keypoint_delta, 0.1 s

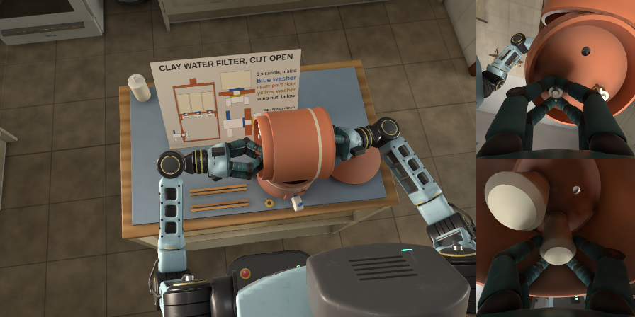R 179 840 299, -92 -21 -33, 4 80 -60, 39, tips 19 -25 130, 19 31 130, -19 23 130, -19 -16 131. L 55 838 286, 99 6 9, -10 23 97, 0, tips 18 5 130, 19 -8 131, -19 -6 130, -19 8 130. Base. Camera 1941, 0 95 32, 100 0 0

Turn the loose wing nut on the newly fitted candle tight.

R500503501501511491500487509t499522493i503466488m503469485r503533479 L499500500500494500500494500t500501500i500499500m500499500r500501500 B500500500
